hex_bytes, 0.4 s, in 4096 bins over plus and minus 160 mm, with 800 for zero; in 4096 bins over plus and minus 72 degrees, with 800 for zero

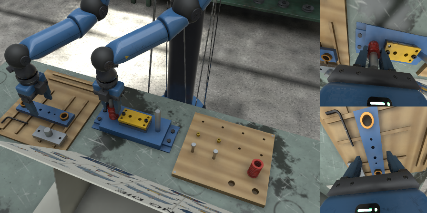R -429 783 691, 0 100 1, 36 -1 93, 73. L -166 779 673, 0 100 0, 94 0 -35, 35. Base. Camera 842, 1 75 66, 100 -1 0

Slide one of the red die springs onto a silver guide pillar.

80880986180D7FB7F23A37FF7FC80780080080081E800800800
